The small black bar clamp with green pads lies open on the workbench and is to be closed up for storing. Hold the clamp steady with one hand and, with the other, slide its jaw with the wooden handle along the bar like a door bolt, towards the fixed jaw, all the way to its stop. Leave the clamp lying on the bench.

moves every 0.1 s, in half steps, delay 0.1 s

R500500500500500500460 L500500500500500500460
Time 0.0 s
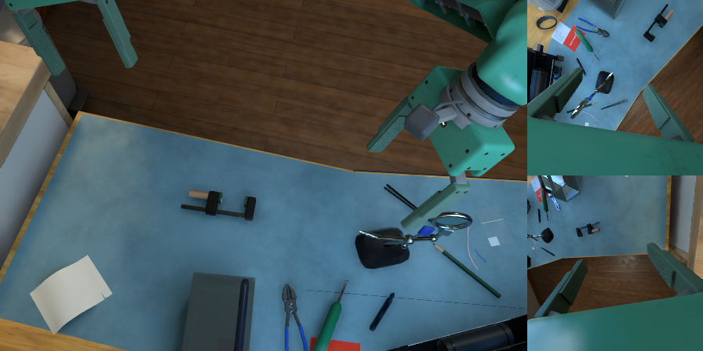C565 R444629349525591466405529508104e423623449 L542634310465592481474510596104e544615406

R504500498500494500460 L494500501502502501460
R510502493499488502460 L486500502502504501460
R519502484496476505500 L475498504502506504500
R527504478495464506460 L464498508502510507460
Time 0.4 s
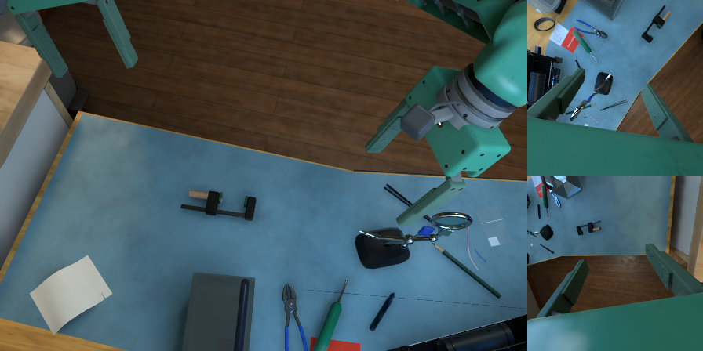C565 R446629348527591468404528500090e423623447 L539634311464591482476509597089e544615406

R533506472495452506460 L453498510504514508465
R538506469492446507460 L446498509506516509500
R541504466491442506460 L443496510504516511500
R542504467489442504460 L444496511504516511500
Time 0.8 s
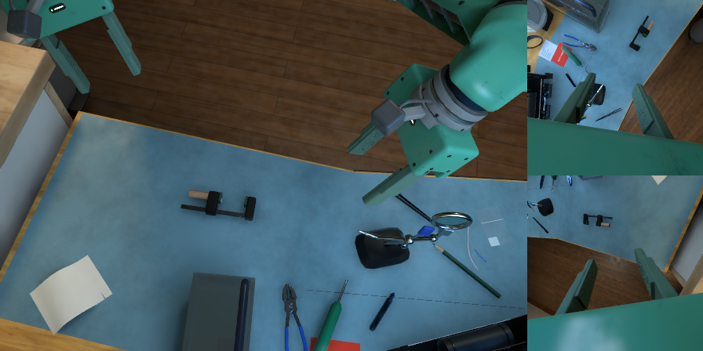C565 R452630343532591473408523469058e424621441 L531633312458590488484505599057e543614405

R542506467488442503464 L442498511504516511500
R542506467486442502500 L442498511503516512500
R541506466486442502500 L442496511503516512500
R542504467486442499500 L443496510503516512500
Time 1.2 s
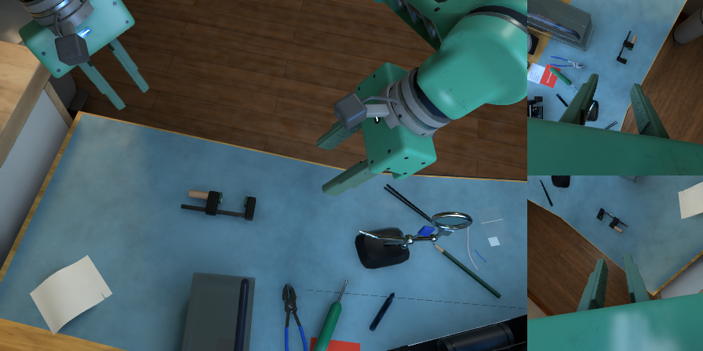C565 R462632335540590482431516430018e426618430 L518633315449586496496502600054e541614404

R544504465484442498500 L440496510503516512500
R542504467482444497500 L444496511503514512500
R538506469482448497500 L446496512502514511500
R534506471484454498500 L451496508502512511500
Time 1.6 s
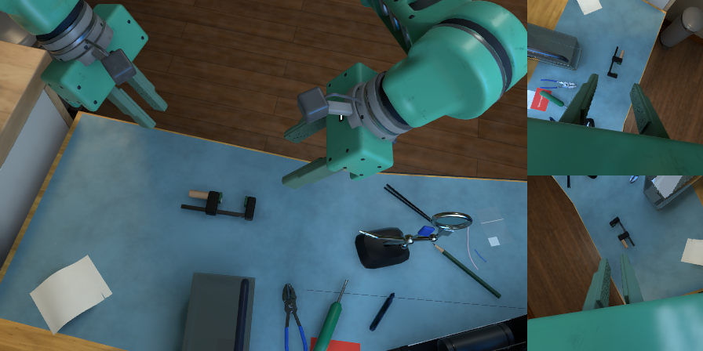C565 R470633328547588489464508407018e428615421 L506632317442581504507500600054e539614403

R528502476487462498500 L461498506500510510500
R522502484490472497500 L472498504501508508500
R514500491492482497500 L481498506
R506502495496490499500 L488498503500502503500
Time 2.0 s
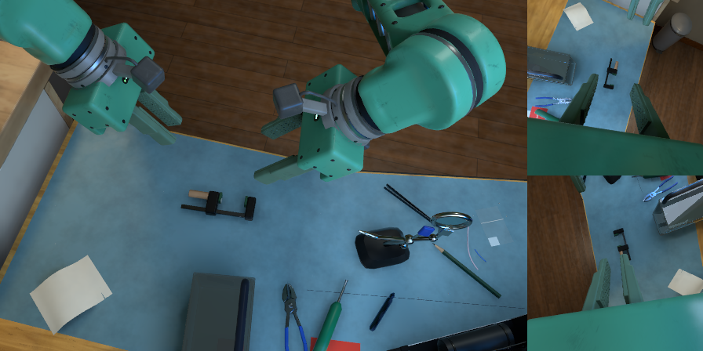C565 R475633325550586493484501401018e429613417 L500632318438578508512500599054e538615402

R502500497498494499500
hold
hold
R500500500
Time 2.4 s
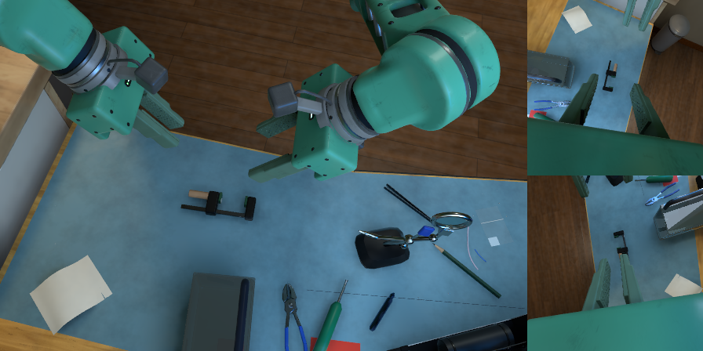C565 R475633324551586494487500401018e429612415 L499631318438578508513500599054e538615402

hold
R500502500 L500502500
R500508500e500506503 L500508500e500506500
R500520500e500518503 L500520500e500518500
R500532500e500532503 L500532500e501530498
R500544500e500540503 L500544500e500540500
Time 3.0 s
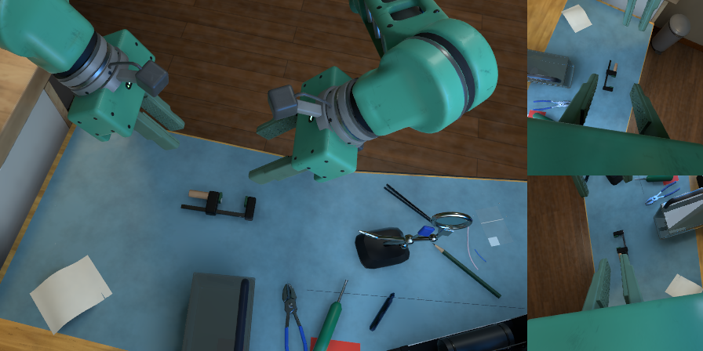C565 R475635324551586493487500401018e429614416 L499633318438578508513500599054e538616402

R500550500e499544504 L500552500e500544503
R500548500e500544503 L499548502e500544500
R500542500e499544502 L499542502e500542500
R500540500e500544500 L500540500e501542498
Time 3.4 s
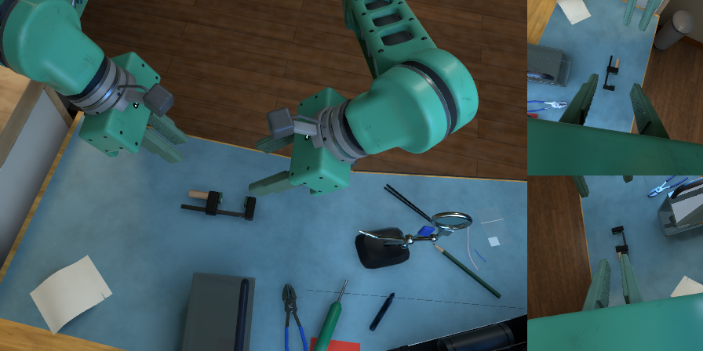C565 R475645324551586494487500401018e429622416 L499643318438578508513500599054e538625402

R500544500e499544502 L500544500e501544498
R500542500e500542500 L500542500e501542498
R500542500e500542500 L500542500e501542498
R500538500e500542500 L500540500e501540498
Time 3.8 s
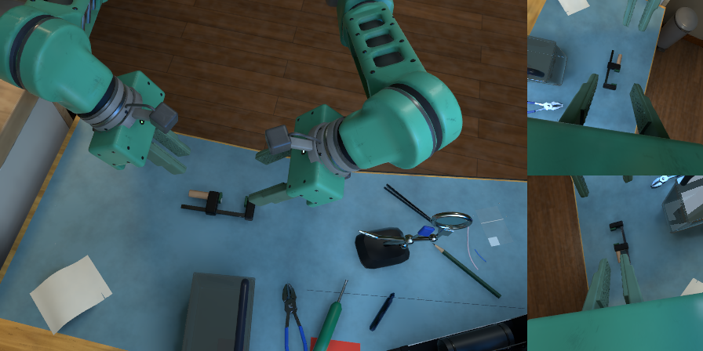C565 R475653324551586494487500401018e429631416 L499651318438578508513500599054e538634402

R500540500e500542500 L500542500e501542498
R500542500e500542500 L500540500e501542498
R500544500e500544500 L500544500e501544498
R500542500e500544500 L500542500e501542498
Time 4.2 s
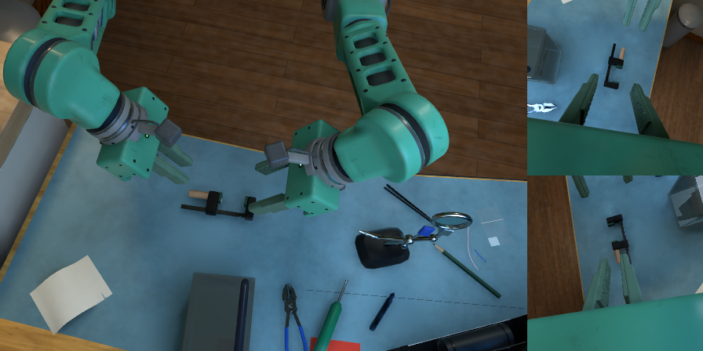C565 R475662324551586494487500401018e429639416 L499660318438578508513500599054e538642402

R500542500e500544500 L500544500e500542500
R500542500e500542500 L500540500e501542498
R500538500e500540500 L500536500e500540497
R500528500e501536498 L500528500e501536496
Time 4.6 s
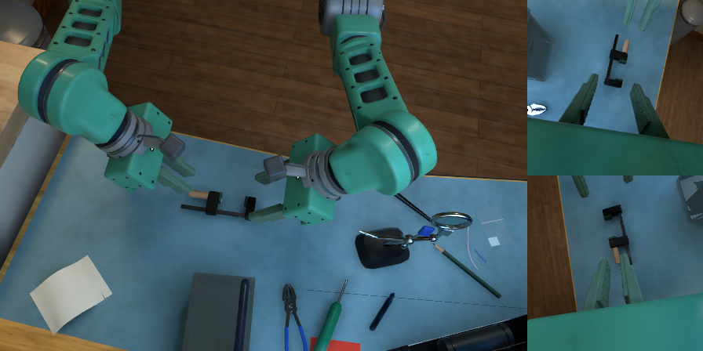C565 R475670324551586493487500401018e429648416 L499668318438578508513500599054e538651402

R501512498 L500514500
R501504498
hold
hold
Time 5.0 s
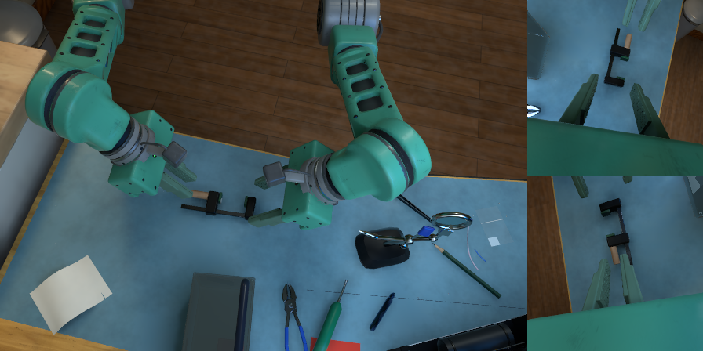C565 R476673324551586493487500401018e429652415 L499672318438578508513500599054e538655402

hold
hold
R503506500 L497508500500502500500
R506514502500502500500 L492516501
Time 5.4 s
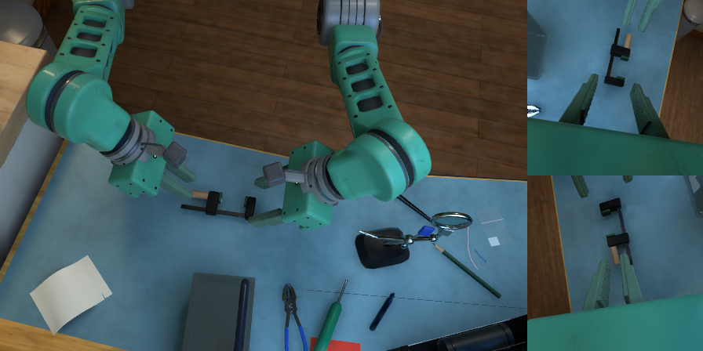C565 R476674324551586494487500401018e429652416 L499672318438578508513500599054e538655402

R509520502 L488522503502502501500
R509524502e502518504 L488524503e499504502
R510522500e502512501 L489522502e498512506
R510518500 L490520503500500500460
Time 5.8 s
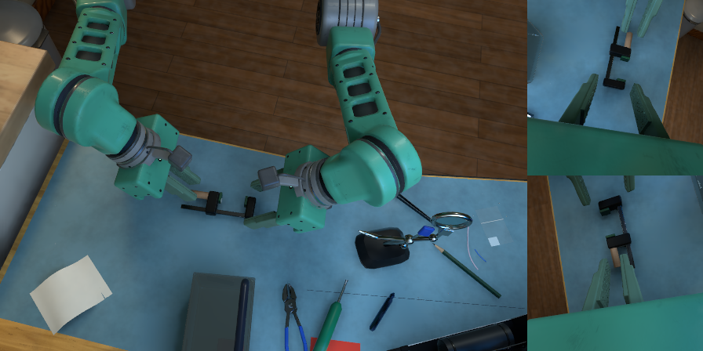C565 R477677324551586493486500401018e429654416 L497676319438578509514499599054e538656403

R508512499 L492512501500500500460
R504510498 L494510501500500500460
Re502522497
Re502524497 L500502500500500500460
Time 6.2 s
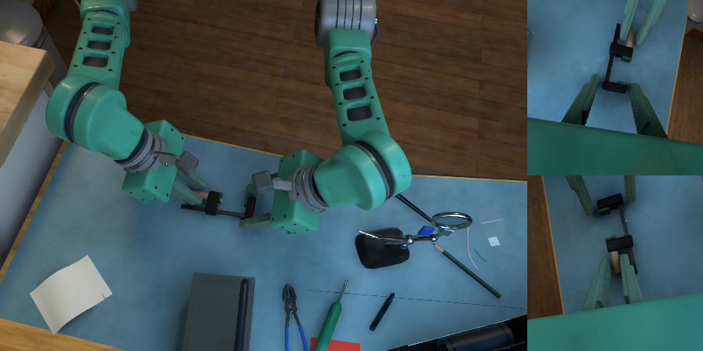C565 R479680324551586493486500401018e430656417 L495679319438578509514499599043e537658403

L500500500500500500461
R500500500500500500482
hold
hold
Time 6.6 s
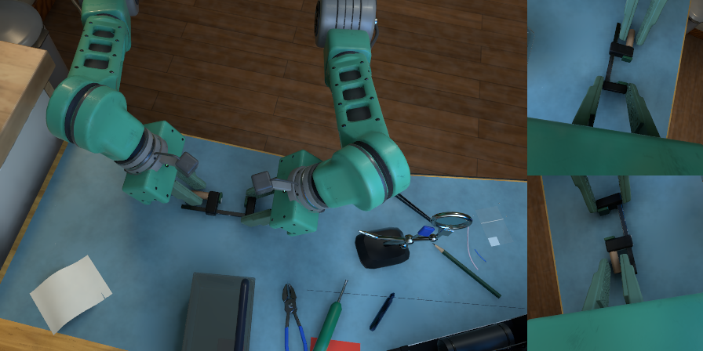C565 R479680324551586493486500401018e430657416 L495679319438578509514499599037e537658403

hold
hold
hold
hold
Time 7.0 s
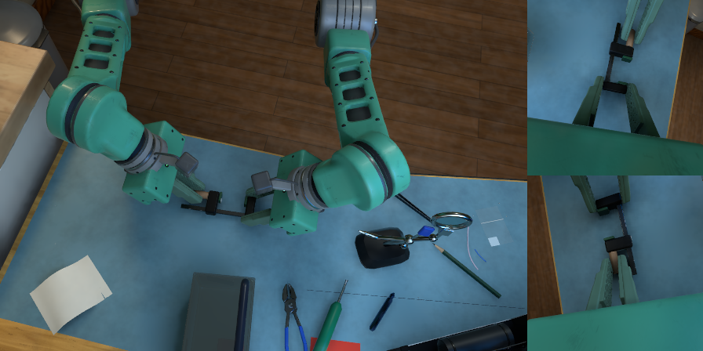C565 R479681324551586493486500401011e430657416 L495679319438578509514499599037e537658403

hold
hold
hold
R503500500
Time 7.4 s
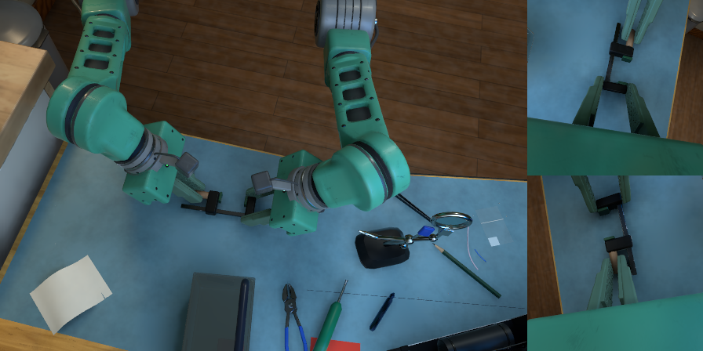C565 R479681324551586493487500401010e430657416 L495679319438578509514500599037e537658403

R506500499 L497500500
R514500498 L493500500
R521500498e504498498 L489500502e497510500
R532500497
R540500497
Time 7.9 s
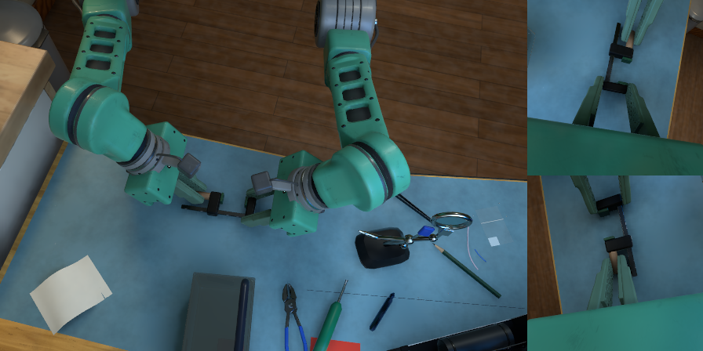C565 R480681323551586493486500401010e431657415 L495679319438578509515500599037e537659403

R545500496
R545500496 L490500503
R540500497 L488500503
R534500498
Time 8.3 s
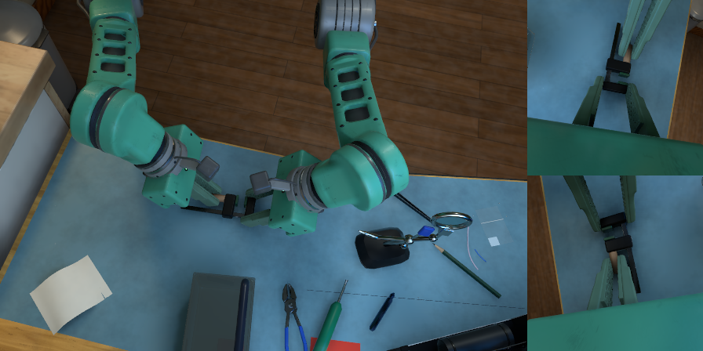C565 R486681323550586493486500401010e433657414 L495679319438578509515500599037e537659403

R527500500 L485500504
R527500500 L481500506
hold
hold
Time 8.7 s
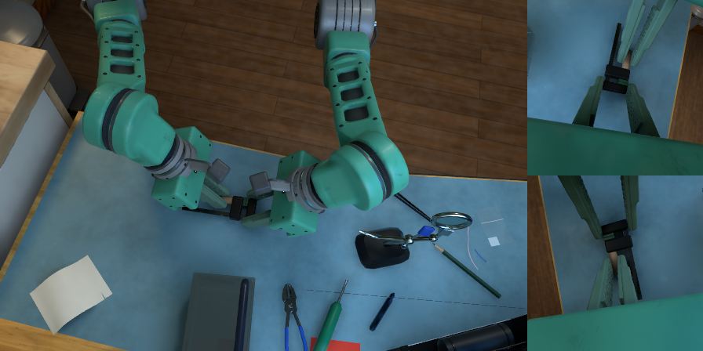C565 R489681322549587493486500401010e434657413 L496679318440579509514500599037e537659402

hold
R514498505 L487500508
R505498506499498494510 L497500508502500507517
R504498505499498494508 L499500504
hold
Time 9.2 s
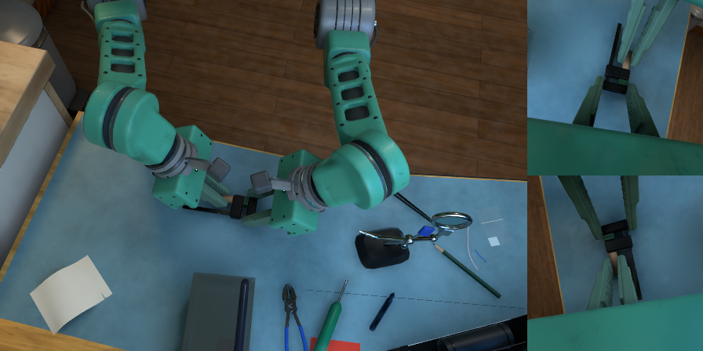C565 R489681323550586493486500401010e434658413 L496679319439579509514500599037e537659403

hold
L500500500
hold
L502500501
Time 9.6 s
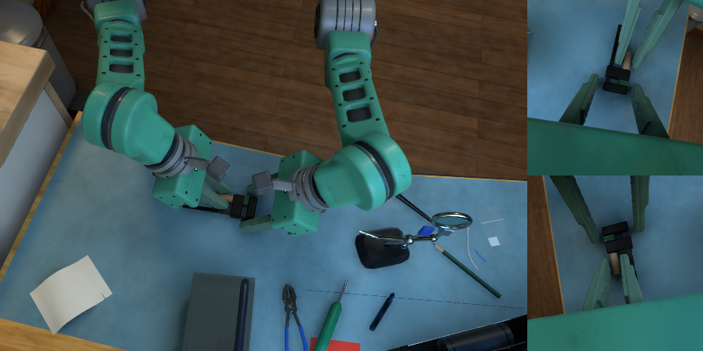C565 R489681323551586493486500401018e434658413 L496679319438578509514500599054e537659403

R497490500 L503490500
R494476501 L506476499500500500518
R488454499 L511454498
R484440501499500502532 L515442496
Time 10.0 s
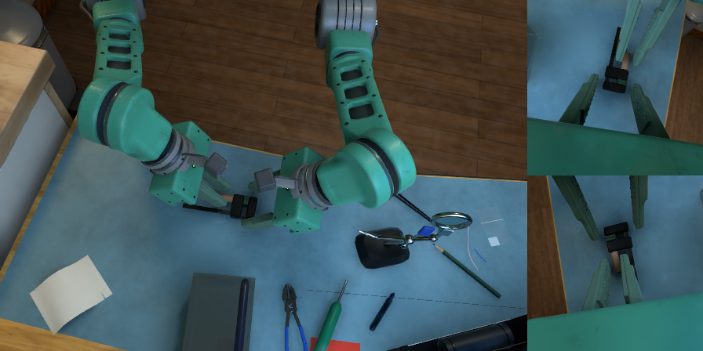C565 R488677323551586493486500401018e434658413 L496676319437578509514500599054e538658402

R482434501 L518436496
R480438503500500500500 L520440497
R483452502 L516450499
R489468502 L510466500
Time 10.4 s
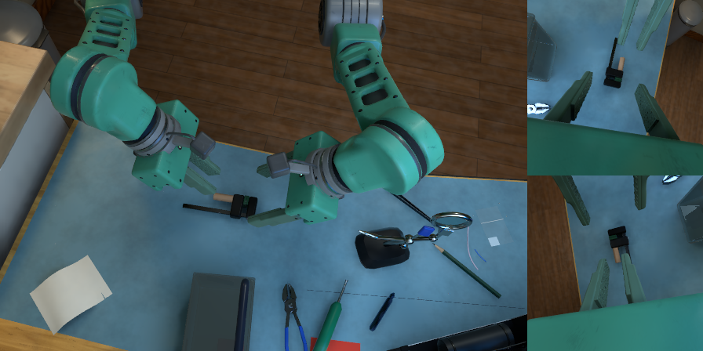C565 R484664323551586492486499401030e433653410 L501662318438578509514500599072e539651399

R496484502 L504484501
Re502514484
Re501518488 L500500500e500502500
Le502500501
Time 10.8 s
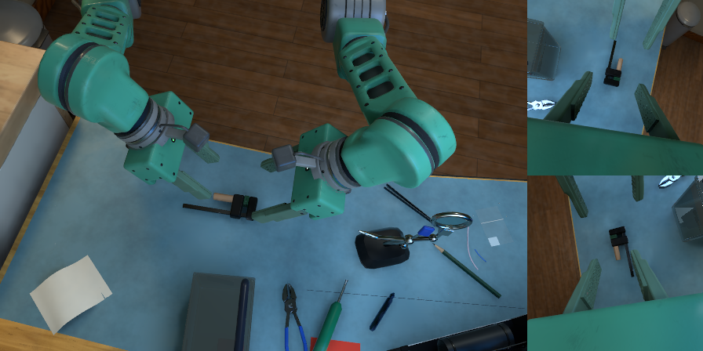C565 R484662323551586493486500401050e433652409 L501660318438578509514500599072e539649399

hold
R500500500
hold
hold
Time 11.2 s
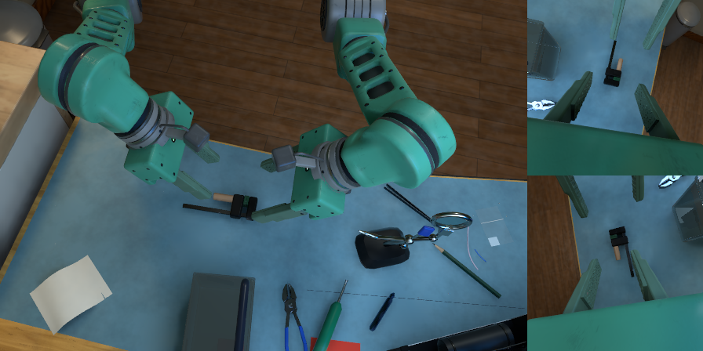C565 R484662323551586493486500401050e433654408 L501660318438578509514500599072e539649399

hold
hold
hold
hold
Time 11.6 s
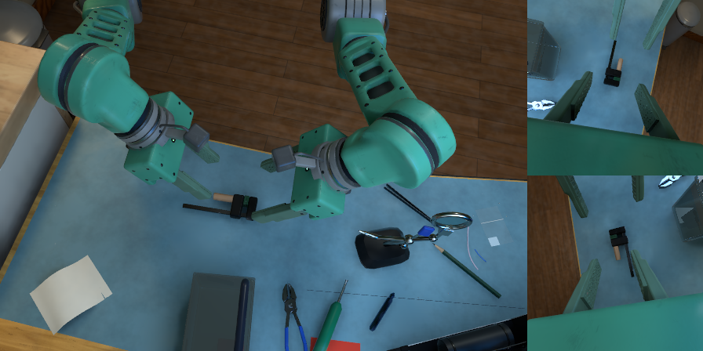C565 R484662323551586493486500401050e433654408 L501660318438578509514500599072e539649399

hold
hold
hold
hold
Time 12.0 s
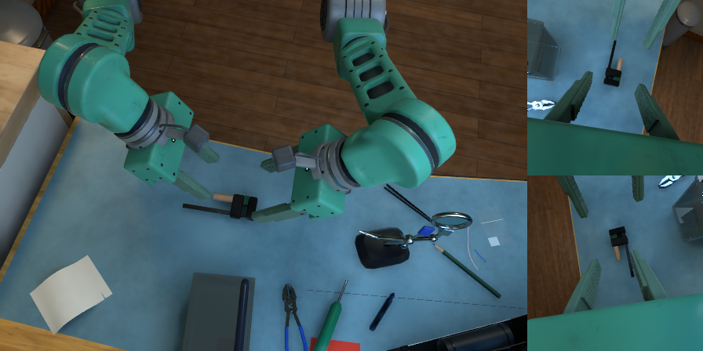C565 R484662323551586493486500401050e433654408 L501660318438578509514500599072e539649399

done
